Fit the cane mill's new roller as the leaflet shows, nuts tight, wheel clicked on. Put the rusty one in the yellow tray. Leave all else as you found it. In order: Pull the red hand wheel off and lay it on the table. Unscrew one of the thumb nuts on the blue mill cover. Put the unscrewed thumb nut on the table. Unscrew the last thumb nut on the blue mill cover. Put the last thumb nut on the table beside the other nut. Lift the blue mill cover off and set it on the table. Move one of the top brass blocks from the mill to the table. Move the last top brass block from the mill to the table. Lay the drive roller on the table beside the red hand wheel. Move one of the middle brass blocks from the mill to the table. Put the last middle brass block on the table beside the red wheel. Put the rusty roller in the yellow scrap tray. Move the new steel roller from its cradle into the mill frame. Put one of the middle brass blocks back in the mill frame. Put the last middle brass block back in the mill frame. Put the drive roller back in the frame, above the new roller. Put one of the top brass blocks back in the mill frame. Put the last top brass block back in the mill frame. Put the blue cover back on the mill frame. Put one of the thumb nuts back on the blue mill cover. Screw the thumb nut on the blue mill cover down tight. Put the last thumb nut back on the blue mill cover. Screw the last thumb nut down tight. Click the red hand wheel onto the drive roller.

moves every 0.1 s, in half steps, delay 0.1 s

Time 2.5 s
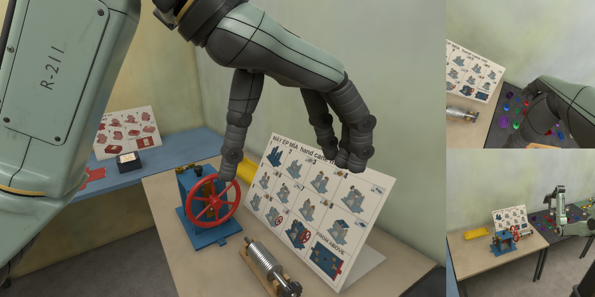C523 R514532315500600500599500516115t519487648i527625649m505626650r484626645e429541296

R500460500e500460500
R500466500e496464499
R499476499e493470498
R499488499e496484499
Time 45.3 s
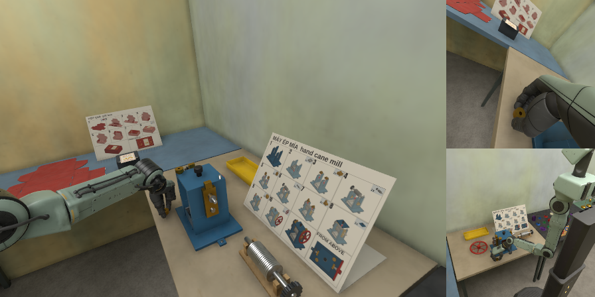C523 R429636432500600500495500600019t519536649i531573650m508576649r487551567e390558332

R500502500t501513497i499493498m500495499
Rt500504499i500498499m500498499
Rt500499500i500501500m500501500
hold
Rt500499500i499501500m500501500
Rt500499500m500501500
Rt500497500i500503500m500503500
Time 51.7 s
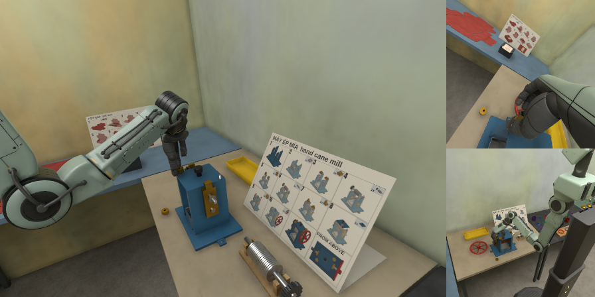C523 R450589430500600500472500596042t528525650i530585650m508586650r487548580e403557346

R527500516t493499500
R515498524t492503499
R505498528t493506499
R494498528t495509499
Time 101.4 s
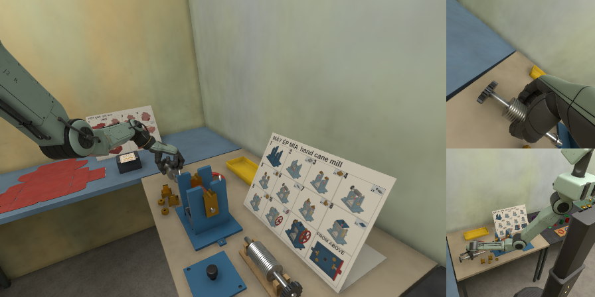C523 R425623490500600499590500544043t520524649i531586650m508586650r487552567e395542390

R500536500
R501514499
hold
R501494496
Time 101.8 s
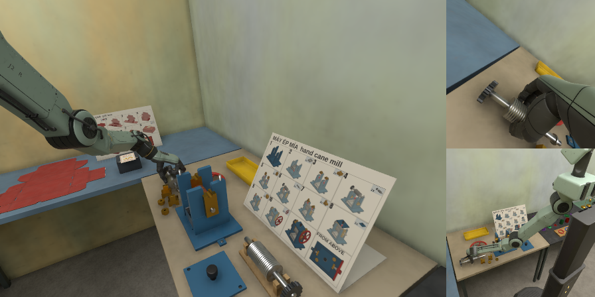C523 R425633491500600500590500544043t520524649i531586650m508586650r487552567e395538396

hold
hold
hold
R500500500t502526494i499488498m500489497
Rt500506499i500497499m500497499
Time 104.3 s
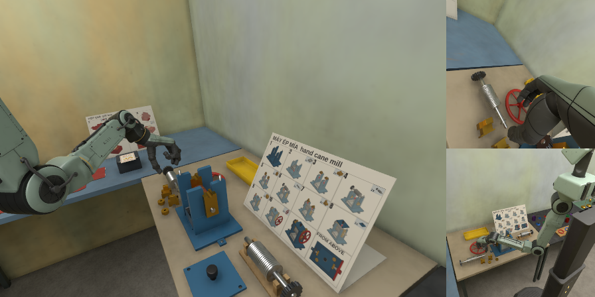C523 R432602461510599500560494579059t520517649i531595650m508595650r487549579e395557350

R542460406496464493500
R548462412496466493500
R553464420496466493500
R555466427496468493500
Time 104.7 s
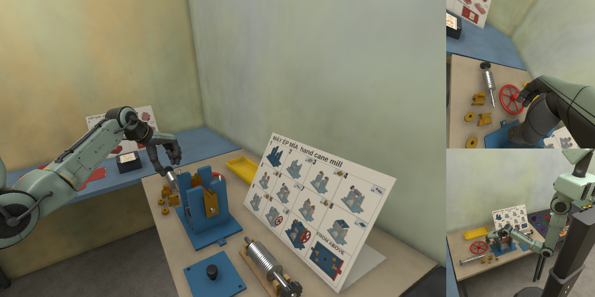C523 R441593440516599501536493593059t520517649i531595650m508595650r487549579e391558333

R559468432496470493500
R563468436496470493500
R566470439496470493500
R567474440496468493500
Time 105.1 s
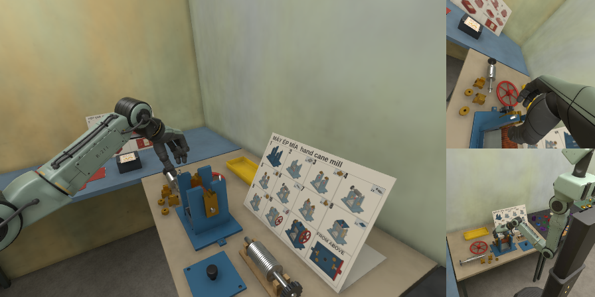C523 R453585425521598504512493599059t520517649i531595650m508595650r487549579e389558331

R570480440496466493500
R567494443494466491500
R562508449494464491500
R549530458496464493500
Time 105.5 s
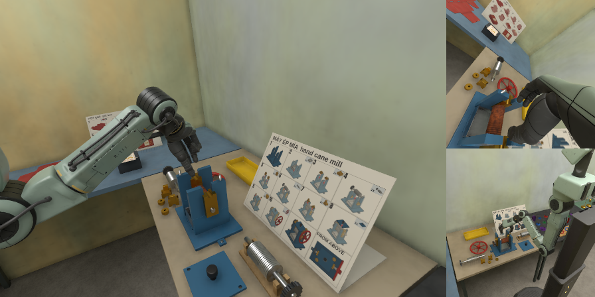C523 R468581412525596509486495599059t520517649i531595650m508595650r487549579e395558337

R539548468496464493500
R524554479494470494500
R511550489496478496500
R503532497497488497500
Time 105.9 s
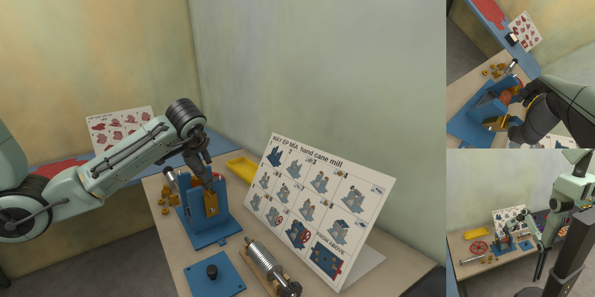C523 R477589405527595513460498592059t520517649i531595650m508595650r487549579e402558339

hold
hold
R499520499500502500500
R497542497500504500500
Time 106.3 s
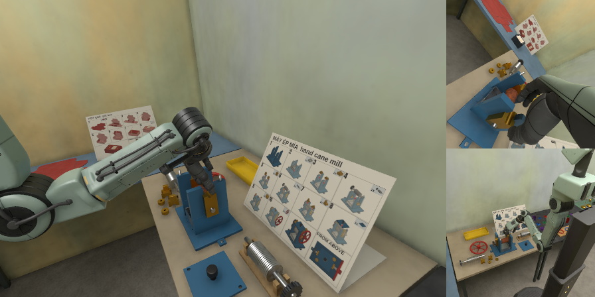C523 R477594405528595514455500590059t520517649i531595650m508595650r487549579e402558339

R497546497
R499538499
R500522500
R500508500
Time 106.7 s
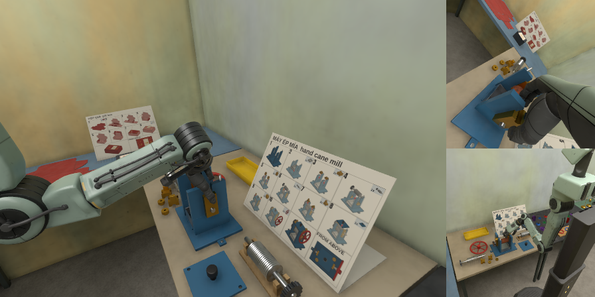C523 R477603405528595513457500590059t520517649i531595650m508595650r487549579e400558338

hold
hold
Rt500502500i500498500m500498500
Rt500505500i500495500m500495500
Ri500495500m500495500
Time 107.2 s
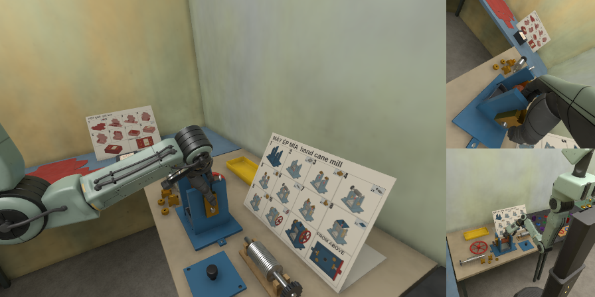C523 R477604404528595513457500590059t520517649i531595650m508595650r487549579e400558338

Rt500504500i500495500m500495500
Rt500504500i500495500m500495500
Rt500504500i500495500m500495500
Rt500504500i500495500m500494500
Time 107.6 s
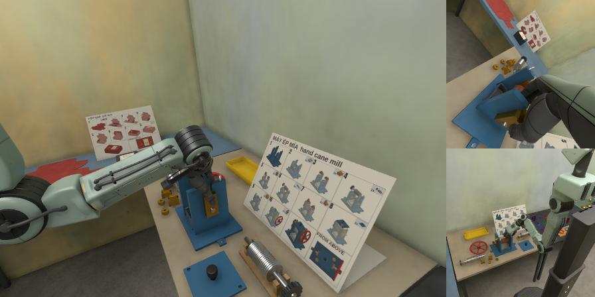C523 R477604405528595513457500590047t520523649i531588650m508588650r487549579e400558338

Rt499504500i500495500m500494500
Rt499504500i500495500m500494500
Rt500505500i500495500m500494500
Rt500501500i500494500m500500499
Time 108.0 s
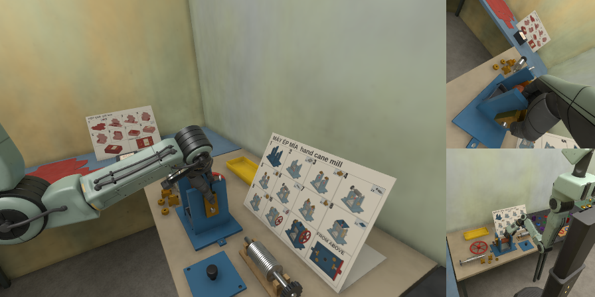C523 R477604405528595513457500590036t519527649i531582650m508582650r487549579e400558338

Rt500505499i500497499m500497498
Rt501515497i499494498m500492497r500500497
Rt502525494i498490497m500488496
R499496499t502526493i498488497m499487496r500500496
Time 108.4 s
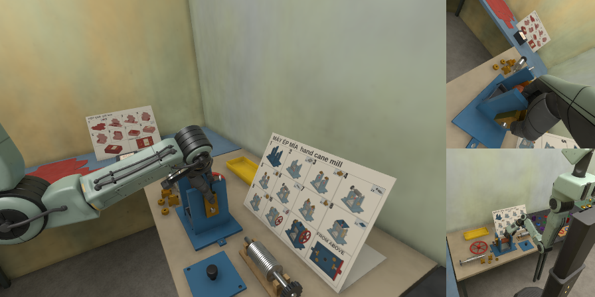C523 R477604405528595513457500590033t519528649i531580650m508581650r487549579e400558338

R499478499t502526492i498487496m499486495r500500497
R500456500r500500497
R500440500r500500497
R499436499r500500497
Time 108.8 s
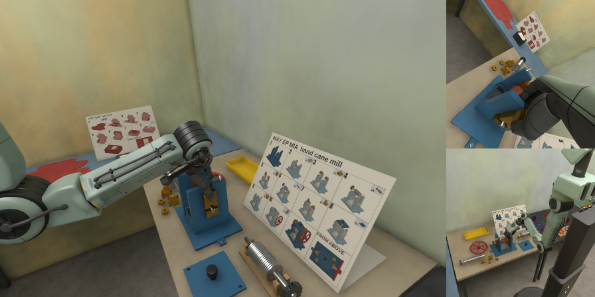C523 R477599405528595513457500590031t519530649i530580650m508580650r487549574e400558338

R499436499r500501497
R500438500r500501497
R503432500
R509426497r500501497
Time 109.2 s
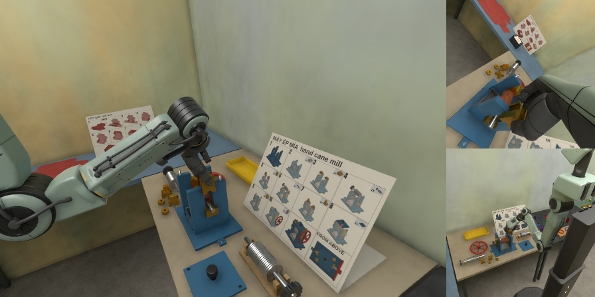C523 R477586405528595514457500590031t519530649i530580650m508580650r487550570e403558340

R535432491
R568448484
R592478480r499501499
R601506477
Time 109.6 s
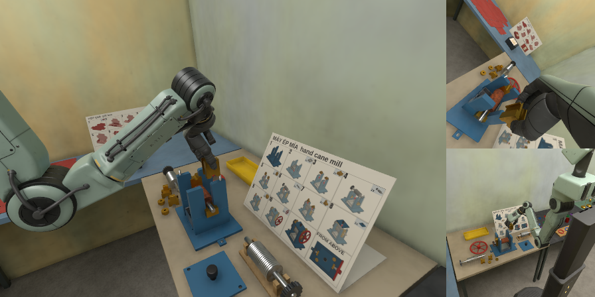C523 R484572403528595514457500590031t520530649i530580650m508580650r487551568e414556343

R595526477
R584542480
R561568485
R535590491
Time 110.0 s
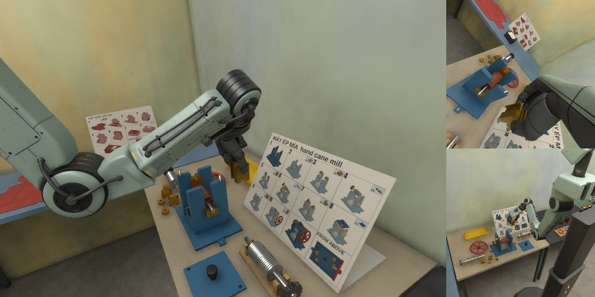C523 R505578398527595514457499590031t520530649i530580650m508580650r486551567e429551345

R518602496
R511606497
R506606497
R501604499
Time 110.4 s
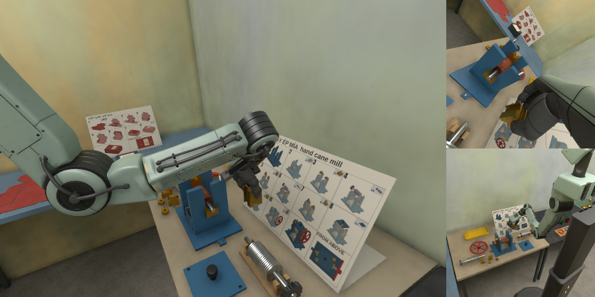C523 R511600397527595514457499590031t520530649i530580650m508580650r486551567e430551344

R499600499
R499590499
R497568500
R497544500
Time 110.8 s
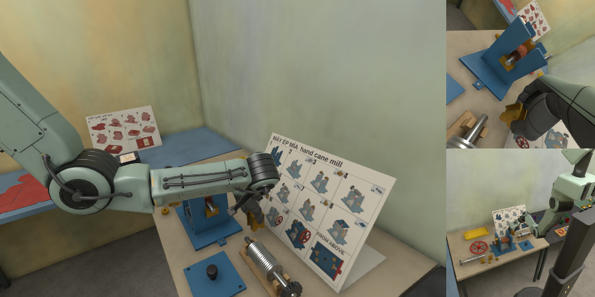C523 R512622396527595513457499590031t520530649i530580650m508580650r486551567e432550344

R497520500
hold
hold
hold
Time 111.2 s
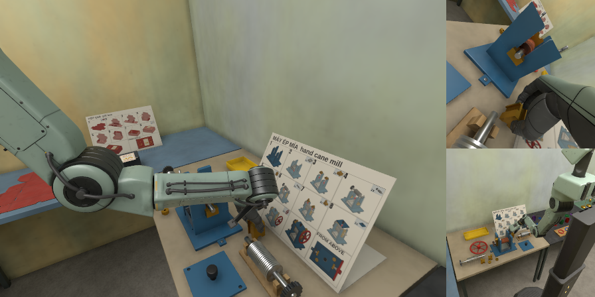C523 R512629396528595513457500590031t520530649i530580650m508580650r486551567e433549345

R499500501t500520495i500490498m500490497
Rt500507499i500497499m500497499
Rt500499500i500501500m500501500
hold
Ri499501500m500501500
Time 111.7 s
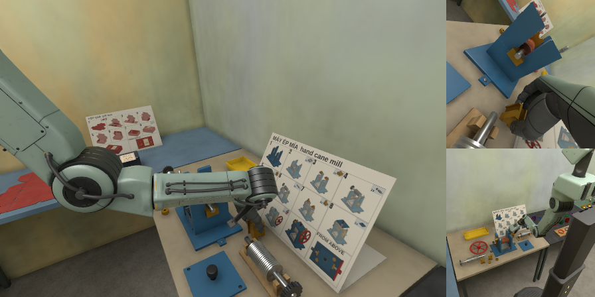C523 R512628397528595513457500590035t520527649i531581650m508581650r486551567e433549345

Rt500500499i500501500m500501500
Rt500498500i500503500m500503500
R500496500t500494500i500507500m500508500r500499504
R500474500t500491500i500510500m500510500r500499506
R500446500t500491500i500510500m500510500r500499507
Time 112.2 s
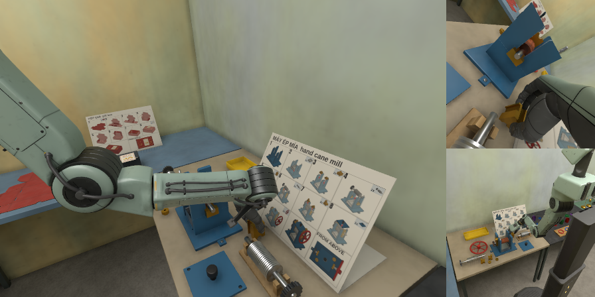C523 R512628397528595513457500590044t519523649i530586650m508587650r486551569e433549345

R500420500t500495500r501499507
R497402500r501499506
R494394503r501499505
R494390506
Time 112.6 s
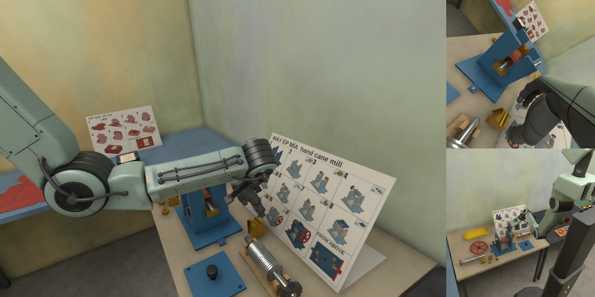C523 R512609397528595513457500590059t519517649i530594650m508595650r487549578e430551344

R490390510r500499501
R483394514
R470400524
R453414535
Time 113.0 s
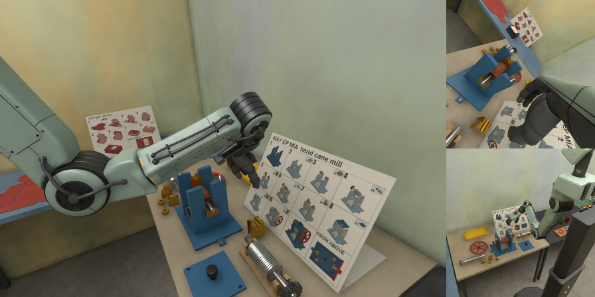C523 R508585399529595513457500590059t519517649i530594650m508595650r487548580e429551345

R434456550
R418498562
R411522567
R413528565
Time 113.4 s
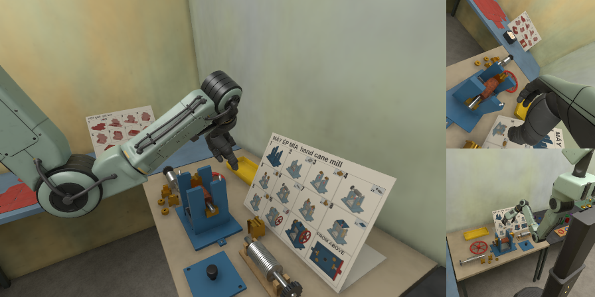C523 R493578411528595513457501590059t519517649i530594650m508595650r487548579e423553347

R414530564
R414532564
R416536562
R419540560
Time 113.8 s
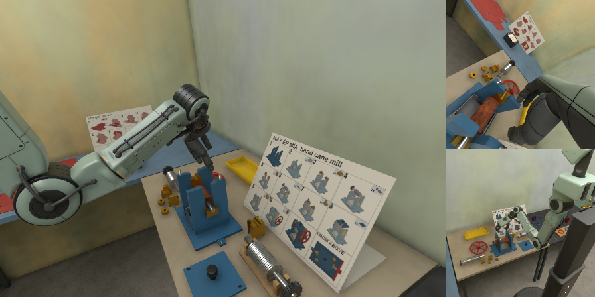C523 R474585425528595512457501590059t519517649i530594650m508595650r487548579e410556347

R440542544
R463540528
R483526511
R497508503
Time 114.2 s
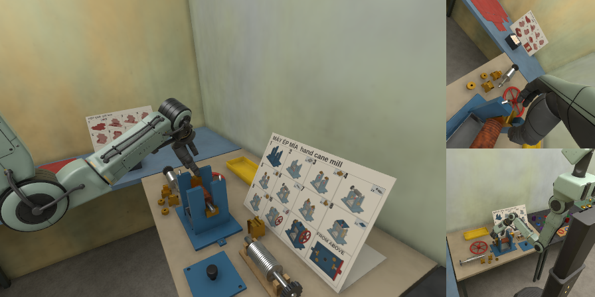C523 R462593433528595512457501590059t519517649i530594650m508595650r487548579e403557345

hold
hold
R499522501500498500500
R499542501500496500500
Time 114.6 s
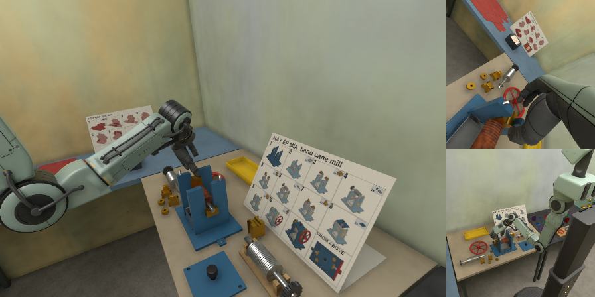C523 R463594434528595513457500590059t519517649i530594650m508595650r487548579e402557344

R499546501
R500540500
R500524500
hold
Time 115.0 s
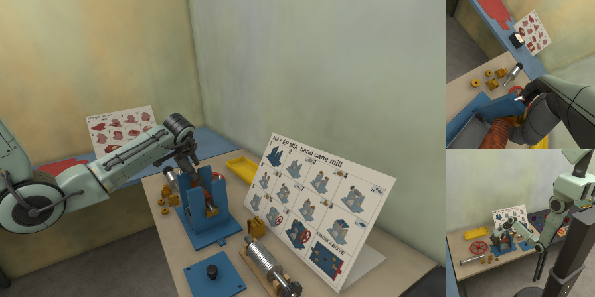C523 R462603434528595514455500589059t519517649i530594650m508595650r487548579e401558344

R500500500
hold
Rt500502500i500498500m500498500
Rt500505500i500495500m500494500
Rt500505500
Rt500505500i500495500m500494500
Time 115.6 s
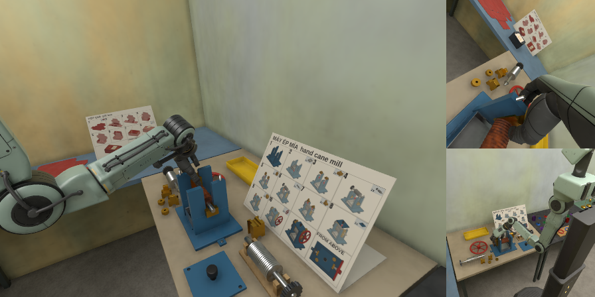C523 R462604434528595514455500590055t519518649i530592650m508592650r487548579e401558344

Rt500504500i500495500m500494500
Rt500504500i500495500m500494500
Rt500504500i500495500m500494500
Rt500504500i500495500m500494500
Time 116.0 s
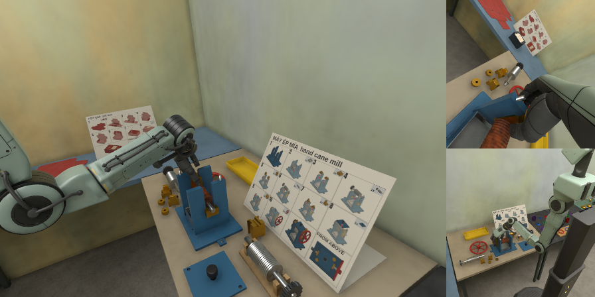C523 R462604434528595514455500590042t520524649i530586650m508584650r487548579e401558344

Rt500504500i500495500m500494500
Rt500504500i500495500m500498500
Rt500499500i500495500m500500499
Rt500505499i500498499m500496498
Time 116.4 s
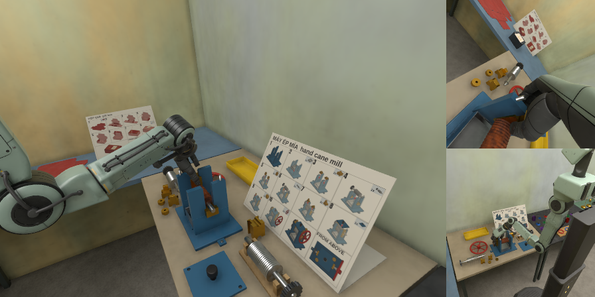C523 R462604434528595514455500589035t520527649i530580650m508580651r487548579e401558344

Rt501515497i500494498m499491497r500501497
Rt502525494i499490497m499487496r500500496
R500496497t502527493i499489497m499487495
R500478500i498488497m499486495r500500497
R500458500r500500497
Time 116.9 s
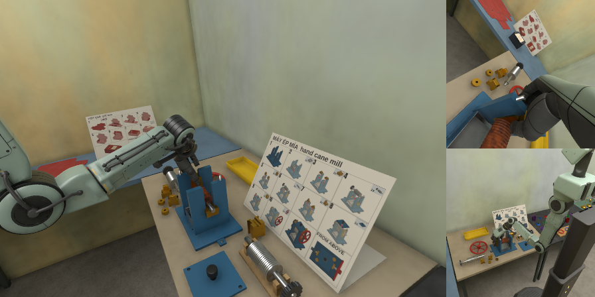C523 R462604434528595514455500589032t520529649i531579650m508579650r487548576e401558343

R500442500r500500497
R499436499r500501497
R499438499m500486495r500501497
R500440500500502500500
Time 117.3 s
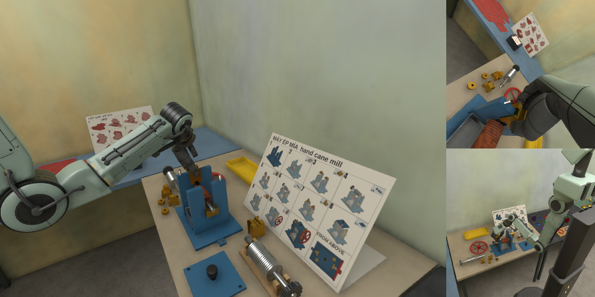C523 R462593434528595514455500589031t520529649i530579650m507579650r487549572e402557345

R503442503500508500500r500501497
R506444506500514500500
R515454516500524500500
R531468529500532500500r499502499
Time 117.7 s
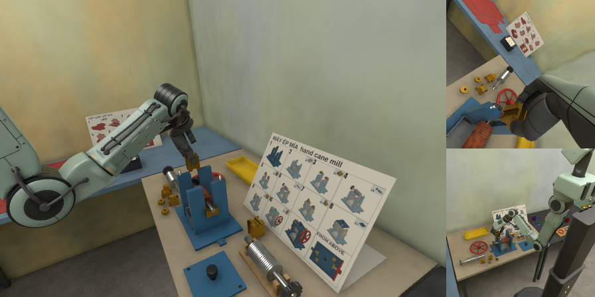C523 R463581434529595512461500592031t520528649i530579650m508578650r487550569e405557347

R546490542500534500500
R556508549500536500500
R563518553501536499500
R566522556501536499500
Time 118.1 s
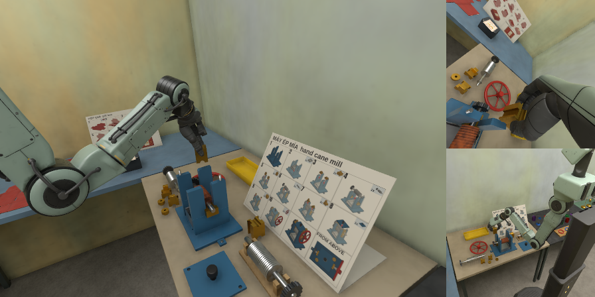C523 R472579442530595504485500599031t520528649i530579650m508578650r486552568e409555353

R566522556501536499500
R563524556500536497500
R556532549501536496500
R545542540503536497500
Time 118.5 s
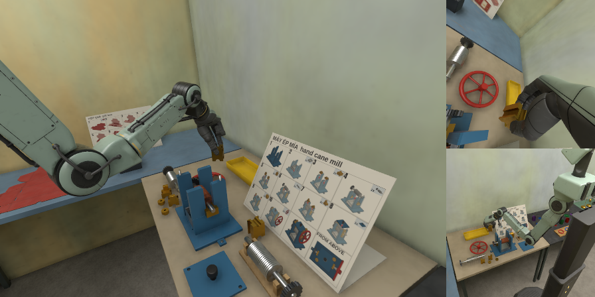C523 R487585454530595495513501599031t520528649i530579650m508578650r486552568e417551364

R534554529501536499500
R524562522500536497500
R515570516501536496500
R511576511503534497500
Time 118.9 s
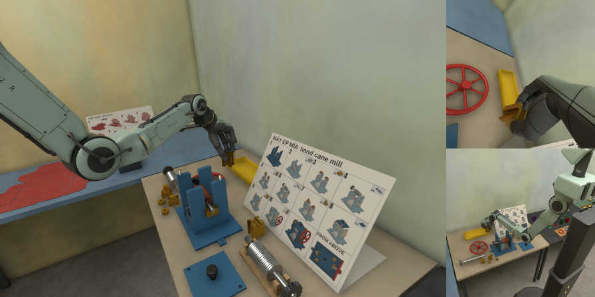C523 R495597461528595487540501591031t520528649i530579650m508578650r486552568e420548371

R507580507501536499500
R506580506500536497500
R503574503500532497500t500526493m499487495
R501568501501528499500
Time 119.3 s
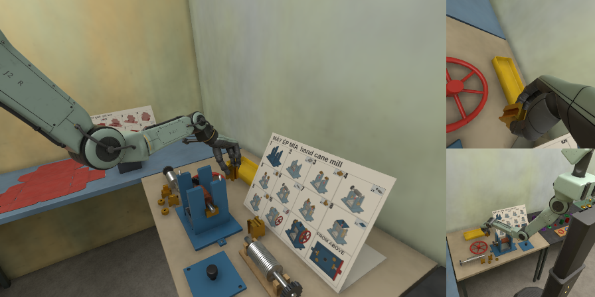C523 R498615463524595480564500577031t520528649i530579650m508578650r486552568e421544378

R500554500501520499500
R499540499500510500500
R497522500
hold
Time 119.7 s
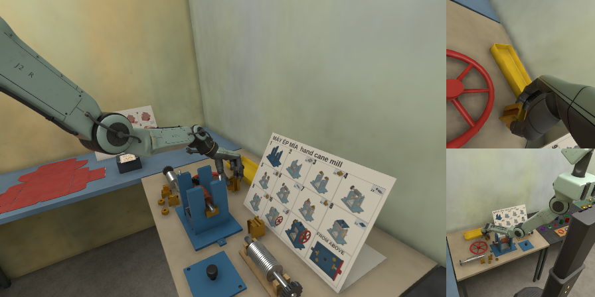C523 R498628463520595477575500566031t520528649i530579650m508578650r486552568e424539386

hold
hold
hold
hold
R500502497t500517496i499492498m500491497
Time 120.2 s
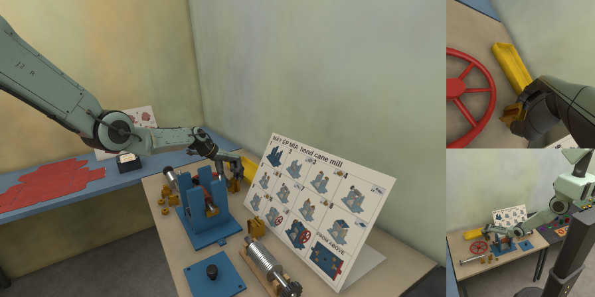C523 R498628463520595477575500566031t520528649i530579650m508578650r486552568e424539386

R500502497500502500500t500504499i500498499m500498499
Rt500499500i500501500m500501500
R500502500500500500500
Rt500499500i500501500
Ri500501500m500501500
Rt500497500i500504500m500504500
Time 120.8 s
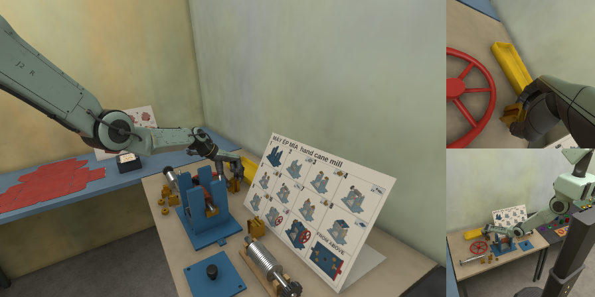C523 R498629463521595477575500566036t520526649i530581650m508580651r486552568e424538387

R499496499t500494500i500508500m500511499r500498504
R500474500t500491500i500510500m500512499r501497508
R500450500t500491500i500511500m500512500r501497508
R500430497501502501500t500492500i500509500m500508500r500499506
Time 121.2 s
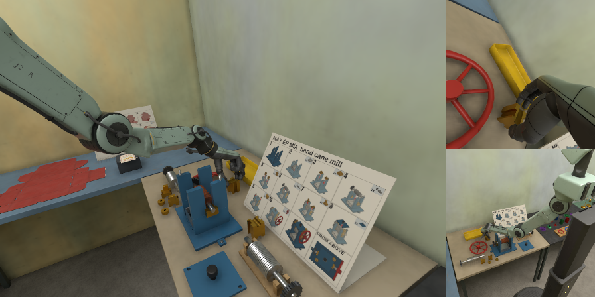C523 R498625463521595477575500566053t519519649i530590650m508591650r486549573e423539385

R499416496504504504500t500496500r500499504
R496408490506506506500t500499500r500500503
R493406484506508506500t500501500
R485410476506508506500r500500501
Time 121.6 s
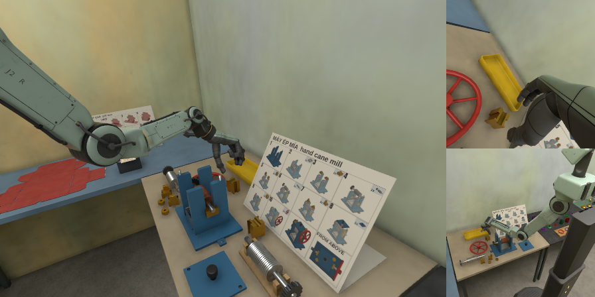C523 R497606462517596480577499563065t519514649i530597650m508598650r487548579e420544379

R476414464506508506500
R465428447506508506500
R456446431506508506500
R449458421506508506500
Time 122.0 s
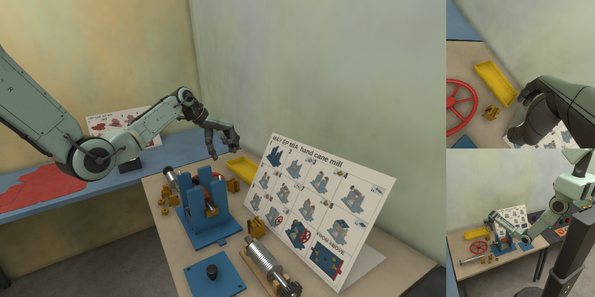C523 R490589453513598485581498559064t519515649i530597650m508598650r487548579e416549371

R447462420506508506500
R446464419506508506500
R446468419504508507500
R450496426506510509500
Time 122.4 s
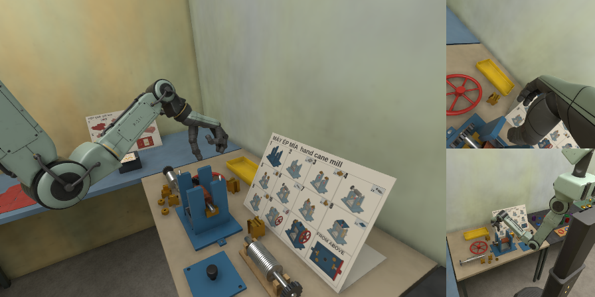C523 R478580436509599491584497554064t519515649i530597650m508598650r487548579e406555356

R456536434508512509500
R470570451508512509500
R483588471507510507500
R493584487506506506500
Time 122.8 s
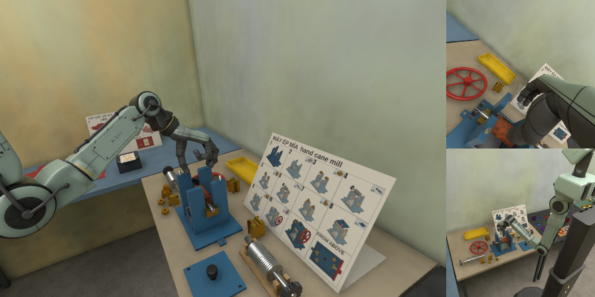C523 R470589423503600497588499547064t519515649i530597650m508598650r487548579e397558341

R499566496504504504500
R499538499
R499516499503502500500
hold
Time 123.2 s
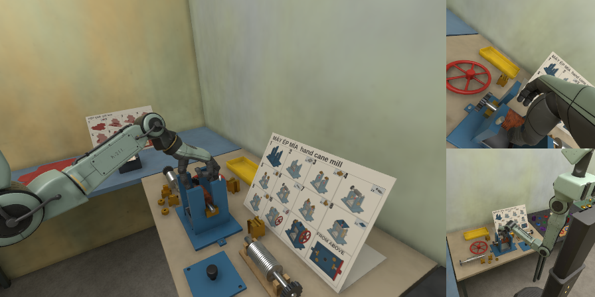C523 R469602423500600499589500545064t519515649i530597650m508598650r487548580e393558337

hold
hold
hold
R503516500
